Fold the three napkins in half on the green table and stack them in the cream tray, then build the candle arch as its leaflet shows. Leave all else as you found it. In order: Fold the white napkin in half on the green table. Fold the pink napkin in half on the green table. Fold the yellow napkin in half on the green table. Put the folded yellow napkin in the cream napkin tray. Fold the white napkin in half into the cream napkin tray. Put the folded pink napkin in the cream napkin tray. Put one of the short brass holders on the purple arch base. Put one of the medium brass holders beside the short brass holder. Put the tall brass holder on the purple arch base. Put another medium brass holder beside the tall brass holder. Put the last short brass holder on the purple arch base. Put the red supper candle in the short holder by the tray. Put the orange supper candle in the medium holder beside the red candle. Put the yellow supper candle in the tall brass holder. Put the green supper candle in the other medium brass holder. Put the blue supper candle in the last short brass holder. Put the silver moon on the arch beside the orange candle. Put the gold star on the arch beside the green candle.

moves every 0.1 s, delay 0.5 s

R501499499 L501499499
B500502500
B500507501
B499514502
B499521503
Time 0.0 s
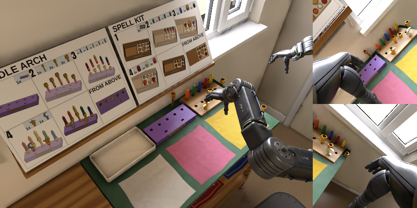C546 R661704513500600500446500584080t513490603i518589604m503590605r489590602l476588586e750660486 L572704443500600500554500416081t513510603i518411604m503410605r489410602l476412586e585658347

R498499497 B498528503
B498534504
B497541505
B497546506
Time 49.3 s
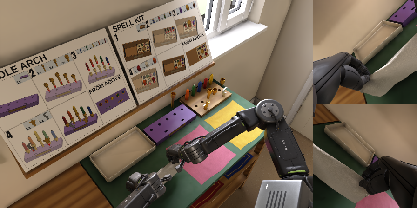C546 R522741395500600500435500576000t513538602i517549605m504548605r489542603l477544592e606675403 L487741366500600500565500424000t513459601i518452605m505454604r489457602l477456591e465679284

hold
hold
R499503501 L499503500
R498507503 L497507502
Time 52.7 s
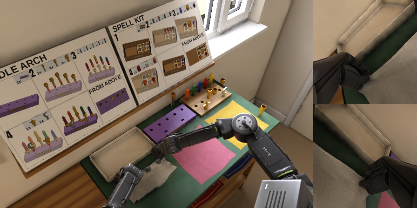C546 R506767413511599488435516575000t513538602i517549605m504548605r489542603l477544592e588693402 L472768384511599488564484425000t513459601i518452605m505454604r489458602l477456591e470695300

hold
hold
R501500500499500499500t505530480i499479490m500488494l500501500 Lt505474483i498521490m499509496r500499500
Rt502516492i500487495m500493497r500503500l500504500 L500498500t502487494i499513495m499504499r500496500l500497501
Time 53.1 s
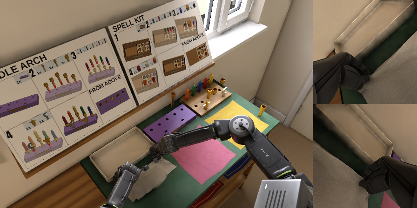C546 R505769415511599487435517575000t513538602i517549605m504548605r489542603l477544592e587694401 L471769385512598486564482425000t513459601i518452605m505454604r489458602l477456591e471696302

R500500501t500495500i500500499m501503499r500510500l500509500 Lt500508502i499499499m499495501r500490500l500492501
R499499501500501500500t499491502i499501500m501502500r500507500l501505500e496500498 L499498501t499511503i499499500m500497501r500493500l500494500
R499499501t499484502i500507500m501507500r500507499l500508500e495500498 L499498501t499519503i499493500m500491500r500492500l500492500
R499498501t499490502i500504501m500503501l500504500e495499498 L499498502501500500500t500511502i500497500m500497500r500498500l500496500
R499498502t500491500i500507500m500507500r500508500l500507500 L499498502t500509501i500493500m500494500r500493500l500492500
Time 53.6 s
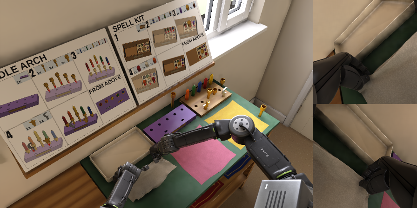C546 R505769415511599487436517575000t513538602i518549605m503548605r489542603l477544592e587694401 L471769385511598487564482425000t513459601i518452605m504454604r489458602l477456591e471696302

R499497502t500498500i500502500m500502500r500504500l500503500 Lt500502500i500498500m500498500r500497500l500496500
R499497502t500494500i500507500m500507500r500508500l500508500 L499498501t500506500i500493500m500493500r500492500l500492500
R499496501t500498500i500503500m500502500r500503500l500503500 L499497501t500501500i500498500m500498500r500498500l500498500
R499494501501500501500t500495500i500506500m500505500r500505500l500506499 L499494501t500506500i500494500m500494500r500494500l500494500
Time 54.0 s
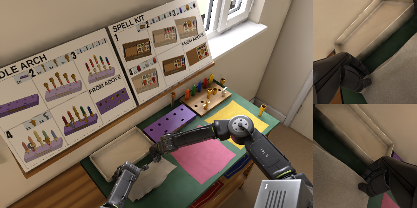C546 R505769415512598487436518575009t513529604i518551605m503551605r489551602l477552592e586694401 L470769386511598486564482425008t513470604i518449605m504449605r489449602l477449592e471696302

R499492501t500498500i500501500m500502500r500501500l500502499 L499492501501500501500t500502500i500498500m500498500r500498500l500499500
R499489501503500503500t500496500i500504500m500504500r500504500l500504500 L499489501503500503500t500505500i500495500m500495500r500495500l500496500
R500487501504500503500i500502500m500502500r500502500 L499486501504500504500t500502500i500498500m500498500r500498500l500498500
R500484500505500504500t501496500i500504500m500504500r500504500l500504500 L500484500505500504500t500505500i500496500m500496500r500496500l500495500
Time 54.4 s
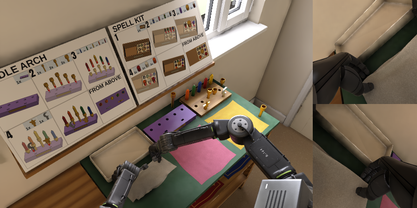C546 R504768416512598486436518575026t512520604i518559605m503559605r489559602l477560592e585694400 L470768386512599487564483425025t513479604i518442605m504442605r489442602l476440592e471696303

R501483499504500504500i500502500m500502500r500502500l500502500 L501482499505500504500t500502500i500498500m500498500r500498500l501498500
R503481496504500504500t500495500i500505500m500505500r500505500l500505500 L503481496505500504500t500506500i500495500m500495500r500495500l501495500
R506480494504500504500t500498500i500502500m500502500r500502500l500502500 L505480494504500504500t500502500i500498500m500498500r500498500l500498500
R509479491505500504500t500494500i500506500m500506500r500506500l501505500e510484502 L508480490504500504500t500506500i500494500m500494500r500494500l500496500
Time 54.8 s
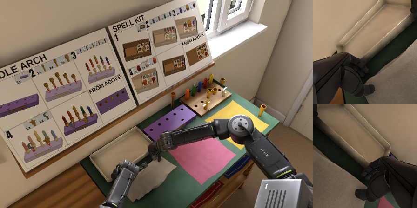C546 R503766417510599488436516575031t512517604i518562605m503562605r489562602l477564592e586693400 L469766387511599488564484425031t512482604i518439605m503439605r489438602l476437592e471695302

R511480488505500504500t500498500i500502500m500502500r500502500l501501500 L511481487504500503500t500502500i500498500m500498500r500498500l500499500e495487487
R513483485504500503500t500493500i500506500m500507500r500507500l500505499 L513483485504500503500t500507500i500494500m500493500r500493500l501496500
R513487485503500502500i500505500m500505500 L513487485503500502500i500495500l500496500
R510492488 L510492489
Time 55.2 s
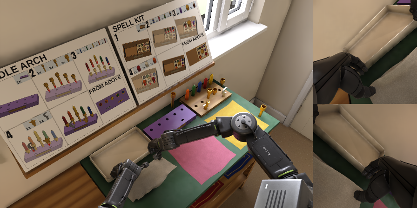C546 R503761417506600493435509576040t513513604i518566605m503566605r489566602l476568592e588690401 L469761387506600494565492424040t512487605i518434605m503434605r489434602l477432592e470692300

Ll500498499
L502498498
L501499499
hold
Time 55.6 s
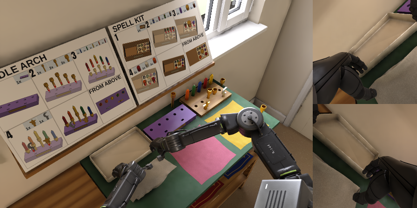C546 R507754413501600499435501576052t513507604i518572605m503572605r489573602l477574592e594683402 L472754383501600500565499424052t512493605i518428605m503428605r489427602l477427592e467687294

hold
B500497500
B500489500
B500477501
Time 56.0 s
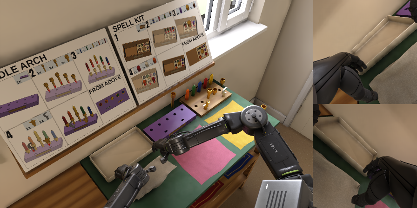C546 R508753411500600500435500576057t512504604i518575605m503575605r489575602l476575591e595683403 L474753381501600500565500424058t512496605i518426605m503425605r489425602l478427592e467687293

B500464501
B500453501
B499445500
B499438501
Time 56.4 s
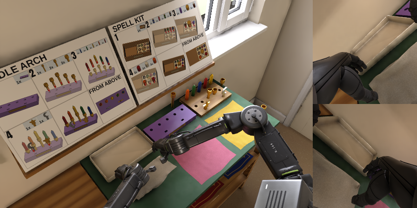C546 R509753411501600500435500576057t512504604i518575605m503575605r489575602l476575591e595683403 L474753381501600500565500424058t512496605i518426605m503425605r489425602l478427592e467687294

B500434501
B500432501
B500434501
B499437501
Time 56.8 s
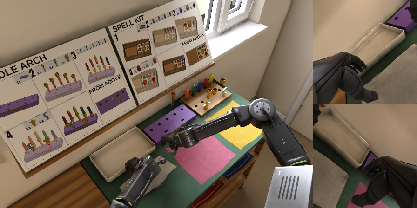C546 R521753422501600500435500576057t512504604i518575605m503575605r489575602l476575591e606683412 L486753392501600500565500424058t512496605i518426605m503425605r489425602l478427592e478687302

B499443501
B500452501
B500462501
B500473500
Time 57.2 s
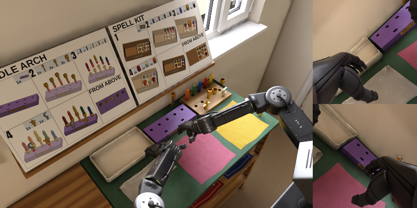C546 R542753439501600500435501576057t512504604i518575605m503575605r489575602l476575591e626683429 L507753409501600500565500424058t512496605i518426605m503425605r489425602l478427592e498687319

B500486500
hold
hold
hold
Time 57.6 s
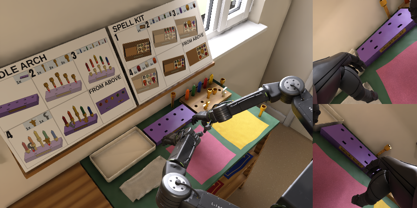C546 R559753454500600500435500576057t512504604i518575605m503575605r489575602l476575591e644683444 L525752424500600500566500425058t512496605i518426605m503425605r489425602l478427592e517687334

hold
hold
hold
hold
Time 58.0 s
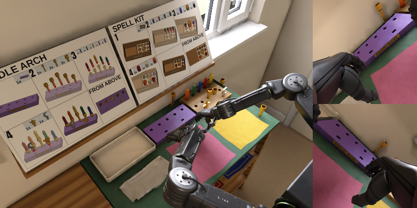C546 R563753457501600500435501576057t512504604i518575605m503575605r489575602l476575591e649683449 L528753427501600500566500425058t512496605i518426605m503425605r489425602l478427592e522687338

L501500498t500501500i500499500l499496499
R503502496t500494500i500505500m500506500r500505500l500505499 L503502496t500506500i500494500m500494500r500494500l500494498
R506504494t500489500i500511500m500511500r501509500l500509497 L506504494t500512500i500491501m500488500r500488500l500491496
R509506491t500486499i500513499m500514500r501511500l500511495 L509506492t501513499i500490500m500486500l499489495
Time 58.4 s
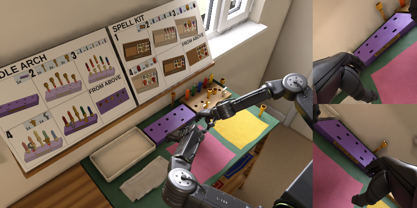C546 R563753457501600500435500576057t512504604i518575605m503575605r489575602l476575591e649683449 L528753427501600500566500425058t512496605i518426605m503425605r489425602l478427592e522687338

R510507490 L510507491i500492499r501492500
R511508489r500506500 L511508490r500495500l499494497
R511509489 L511508489l500497498
R511509488 L512509488t500501500
